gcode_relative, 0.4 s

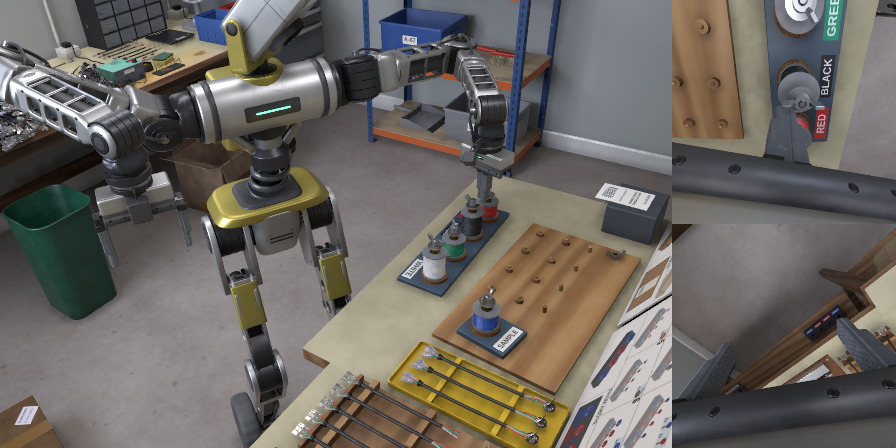R 352 -305 291, 0 0 -100, 0 100 0, 110. L 264 421 124, -1 0 -100, -96 -28 1, 0. Base. Camera 1229 -305 868, -77 29 -56, 39 92 -7

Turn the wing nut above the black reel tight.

T2 G91 G1 X-4.1 Y-35.8 Z-0.3 A-0.1 B-0.1 C8.9 S0.0
